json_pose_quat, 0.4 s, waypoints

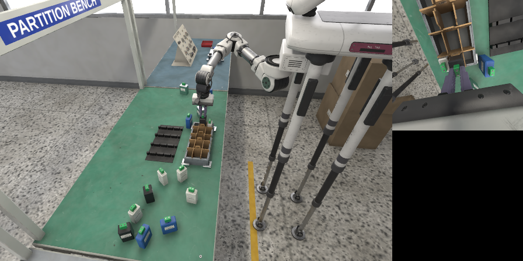R 587 107 132, 0 0 -100, 99 14 0, 12. Base. Camera 320 1067 852, 24 -73 -64, -96 -29 -2
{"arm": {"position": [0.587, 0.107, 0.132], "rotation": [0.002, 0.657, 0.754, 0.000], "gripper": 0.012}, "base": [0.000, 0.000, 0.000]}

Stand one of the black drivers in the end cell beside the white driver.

{"arm": {"position": [0.587, 0.107, 0.098], "rotation": [0.002, 0.657, 0.754, 0.001], "gripper": 0.000}, "base": [0.000, 0.000, 0.001]}
